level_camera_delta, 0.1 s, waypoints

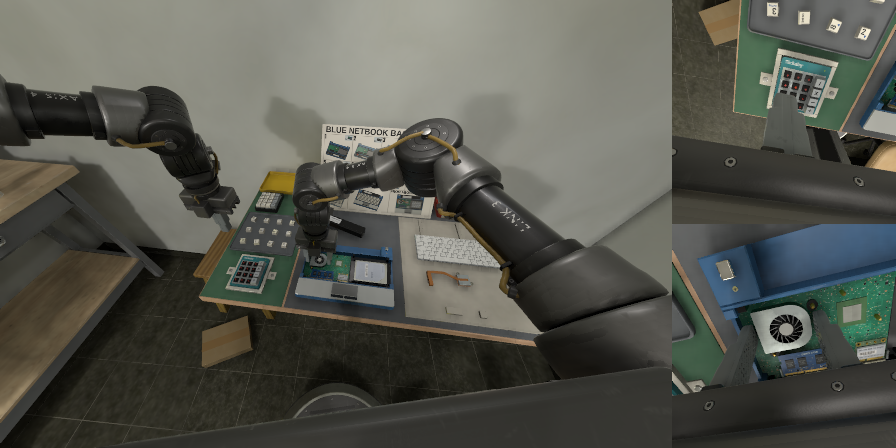R -53 587 385, 0 100 0, 99 0 -14, 56. L -290 442 391, 0 100 0, 99 0 -14, 0. Base. Camera 608, 0 74 67, 100 0 0

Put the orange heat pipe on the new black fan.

R505477499 L501500500500500500501 B500500500
